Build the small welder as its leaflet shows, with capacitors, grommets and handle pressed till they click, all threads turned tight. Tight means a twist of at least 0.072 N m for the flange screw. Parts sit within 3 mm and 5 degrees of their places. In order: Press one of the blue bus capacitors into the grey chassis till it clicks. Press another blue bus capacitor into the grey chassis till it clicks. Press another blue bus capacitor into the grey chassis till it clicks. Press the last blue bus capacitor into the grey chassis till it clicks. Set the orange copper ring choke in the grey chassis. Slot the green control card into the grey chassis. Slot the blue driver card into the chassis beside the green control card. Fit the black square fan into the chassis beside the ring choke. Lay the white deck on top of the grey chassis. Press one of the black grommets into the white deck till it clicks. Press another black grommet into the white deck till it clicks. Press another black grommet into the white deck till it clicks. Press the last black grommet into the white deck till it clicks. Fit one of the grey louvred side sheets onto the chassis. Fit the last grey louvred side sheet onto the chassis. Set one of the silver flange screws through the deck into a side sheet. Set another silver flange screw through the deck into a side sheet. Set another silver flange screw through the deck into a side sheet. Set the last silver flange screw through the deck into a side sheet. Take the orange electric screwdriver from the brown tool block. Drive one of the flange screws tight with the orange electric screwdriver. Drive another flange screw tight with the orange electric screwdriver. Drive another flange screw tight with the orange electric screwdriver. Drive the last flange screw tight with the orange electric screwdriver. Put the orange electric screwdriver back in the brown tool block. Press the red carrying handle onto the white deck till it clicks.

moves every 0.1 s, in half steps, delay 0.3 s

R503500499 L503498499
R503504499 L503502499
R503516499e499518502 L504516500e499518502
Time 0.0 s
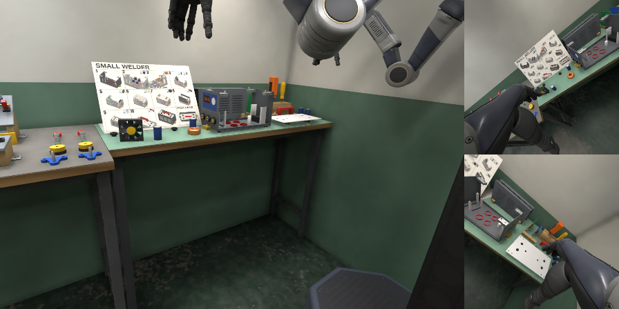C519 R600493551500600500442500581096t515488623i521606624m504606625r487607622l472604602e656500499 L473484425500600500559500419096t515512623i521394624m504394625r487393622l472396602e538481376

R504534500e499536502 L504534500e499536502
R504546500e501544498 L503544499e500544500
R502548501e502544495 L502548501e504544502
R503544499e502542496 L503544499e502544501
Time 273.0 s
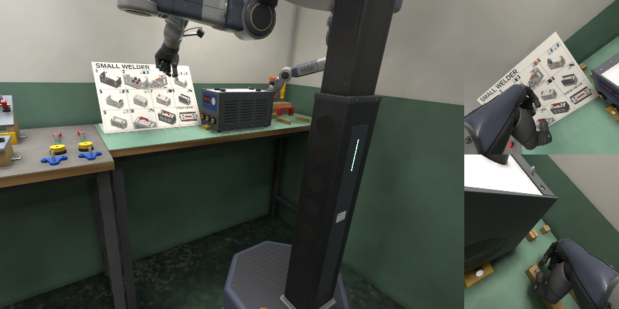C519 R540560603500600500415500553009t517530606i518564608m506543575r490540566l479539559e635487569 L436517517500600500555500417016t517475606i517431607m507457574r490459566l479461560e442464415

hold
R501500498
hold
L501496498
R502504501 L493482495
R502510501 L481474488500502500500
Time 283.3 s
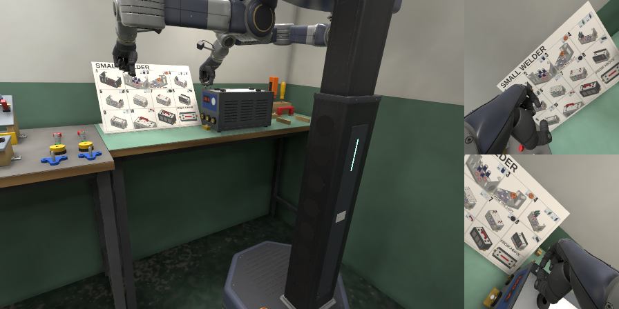C519 R468526550499600500438499579000t517535606i519553608m507545564r490542558l479541552e554465568 L403517499500600500548500412016t517475606i517431607m507457574r490459566l479461560e448473406

R503498499m500500502l500499502
Rm500499503r500499502
hold
hold
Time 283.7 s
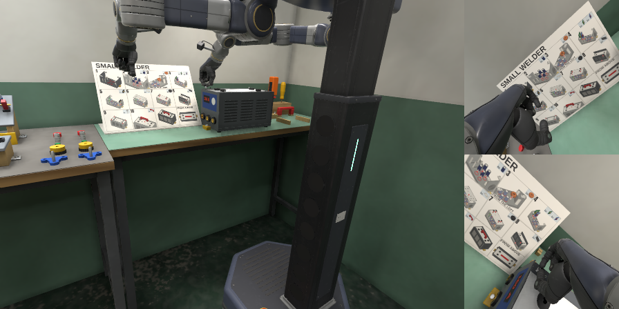C519 R468526550500600500438499579000t517535607i519553608m507544565r490542558l478541553e554465568 L403517499500600500548500412016t517475606i517431607m507457574r490459566l479461560e448473406

R503500499
R503502499
R504504500
hold
R503502499
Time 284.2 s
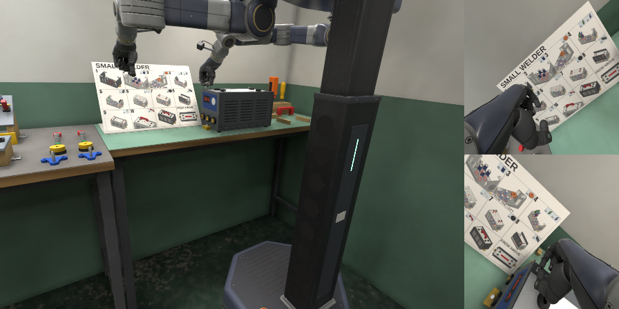C519 R468526550499600500438499579000t517535607i520553608m507544567r490541560l478540554e554466568 L403517499500600500548500412016t517475606i517431607m507457574r490459566l479461560e448473406

hold
hold
Ri500498499
Rt500501500i500499500
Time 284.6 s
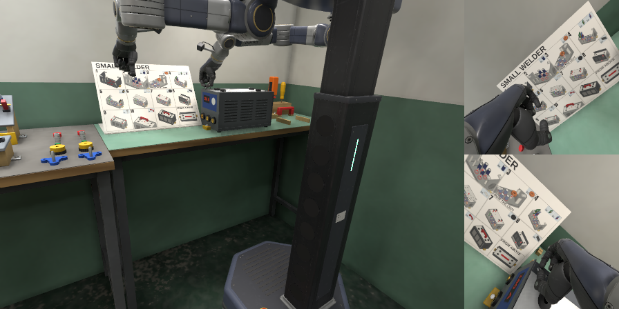C519 R468527550499600500438499579000t517535607i519553608m507544567r490541560l478540554e554466568 L403517499500600500548500412016t517475606i517431607m507457574r490459566l479461560e448473406

Rt500499500i500501500
Rt500497500i500502500
Rt500496500i500504500
Rt500494500i499510500m500500502r500500502l500500502
Rt501497500m500500504
Rt501499500i499506500m500500505r500500503l500500503
Ri499502500m500500504
Rt500501500m500500503r500500502
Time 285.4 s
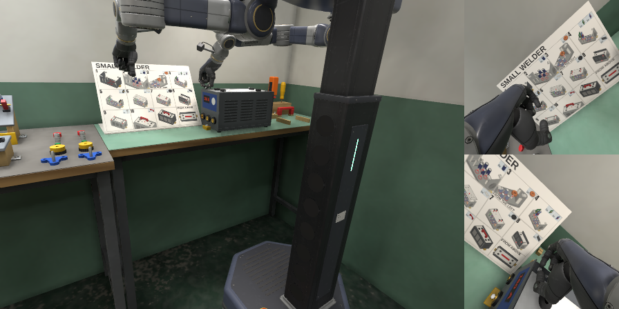C519 R468527550500600500438500579007t517530606i519560608m507543568r490541561l478540555e553466568 L403517499500600500548500412016t517475606i517431607m507457574r490459566l479461560e448473406

Rr500500502l500500501
hold
Rr500500502
R504496500r500499501l501500501 L504496500
R504478500r500499501 L510484502e497484501
